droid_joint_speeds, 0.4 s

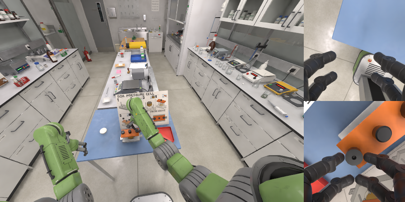R joints -27 22 31 57 123 144 100, 544 40 98, 0 0 -100, 64 77 0, 28, tips 19 -22 146, 18 22 146, -18 8 142, -18 -8 142. L joints 33 -27 82 56 122 145 -162, 399 408 108, 0 0 -100, 33 -94 0, 56, tips 18 37 147, 18 -36 146, -18 -36 146, -18 36 146. Torso joints 765. Base. Camera 116 -8 767, 73 -9 -68, -12 -99 0

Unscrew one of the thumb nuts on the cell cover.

[-0.01, -0.02, -0.26, 0.42, -0.26, 0.32, 1.94, 0.82, -0.003, 0.007, 0.002, 0.000, -0.009, 0.002, 0.000, 0.014, 0.013, 0.000, -0.013, 0.013, 0.00, 0.00, 0.00, 0.00, 0.00, 0.00, 0.00, 0.55, 0.000, 0.000, 0.000, 0.000, 0.000, 0.000, 0.000, 0.000, 0.000, 0.000, 0.000, 0.000, 0.000, 0.000, 0.000, 0.000]
